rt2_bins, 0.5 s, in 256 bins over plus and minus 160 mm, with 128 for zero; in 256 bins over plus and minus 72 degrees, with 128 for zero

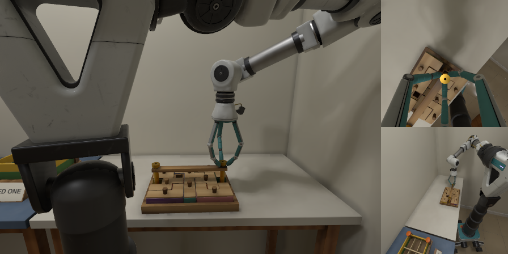R 234 -362 113, 0 1 -100, -98 21 0, 21, tips 0 -15 199, 15 9 199, -16 10 199. Base. Camera -301 -80 382, 93 -29 -24, -30 -95 -1

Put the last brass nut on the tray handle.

0 126 127 128 127 128 24 246 127 127 128 128 128 128 129 127 127 128 128 128
